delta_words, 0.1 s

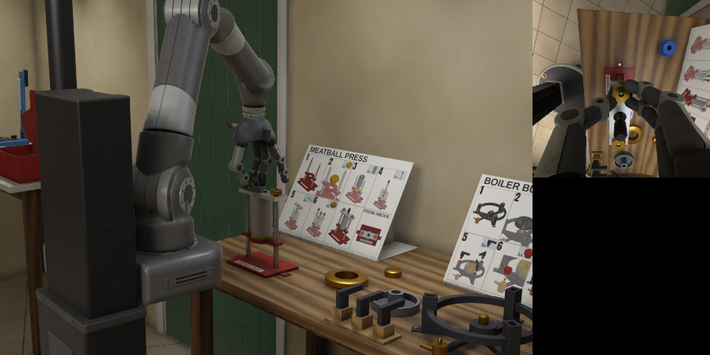R -39 416 1913, -3 100 9, 76 -3 65, 12, tips 0 -19 174, 30 13 177, 0 16 176, -30 95 177. Base. Camera 654, 0 21 98, 100 0 0

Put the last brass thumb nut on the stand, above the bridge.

R left 2 up 1 near 1 cw 7 close 11t500525488i500477488m500481492r500500500 B500500500
